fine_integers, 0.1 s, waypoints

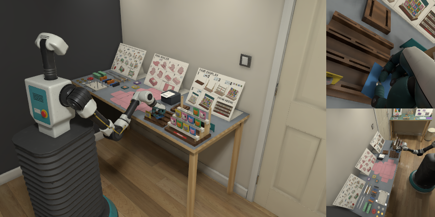R 572 -325 853, 1 -2 -100, 92 -39 2, 1, tips 18 34 106, 19 55 108, 6 45 64, -10 42 58, -22 41 52. Base. Camera -827 -1214 1798, 75 46 -47, 52 -85 0
57218,-32491,85299,26014,17247,38,68,1781,3435,10623,1898,5549,10779,633,4457,6400,-983,4164,5770,-2164,4114,5211,0,0,0

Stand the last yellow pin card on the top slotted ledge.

56096,-32665,84577,26007,17076,221,0,1826,3824,10429,1964,5153,10569,634,4465,6402,-1002,4115,5826,-2108,4072,5230,-48,-33,3
